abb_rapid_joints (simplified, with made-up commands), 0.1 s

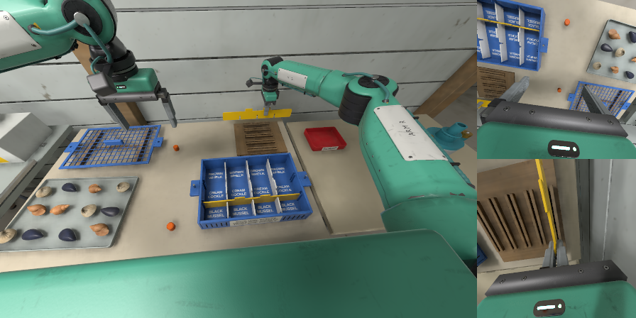R joints 90 18 -102 46 -81 82 -63, 790 -205 88, -1 0 -100, 100 0 -1, 4. L joints 115 47 -92 118 -67 96 -108, 464 189 315, 0 0 -100, 0 100 0, 110. Torso joints 591. Base. Camera 128 -7 576, 61 -6 -79, -9 -100 0
T_ROB_R: MoveAbsJ [90.4,18.2,-102.4,46.3,-80.7,82.0,-62.6], v10, fine, tool0;
T_ROB_R: g_MoveTo 3.7;
T_ROB_L: MoveAbsJ [115.5,47.4,-92.1,117.9,-66.9,96.5,-108.4], v10, fine, tool0;
T_ROB_L: g_MoveTo 110.0;
Set_torso [591.0];
Set_base [0.0,0.0,0.0];

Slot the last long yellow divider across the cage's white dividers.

T_ROB_R: MoveAbsJ [93.8,19.6,-103.0,49.7,-79.1,84.1,-61.0], v300, fine, tool0;
T_ROB_R: g_MoveTo 0.0;
T_ROB_L: MoveAbsJ [115.3,47.4,-92.2,118.0,-67.1,96.3,-108.4], v10, fine, tool0;
Set_torso [592.7];
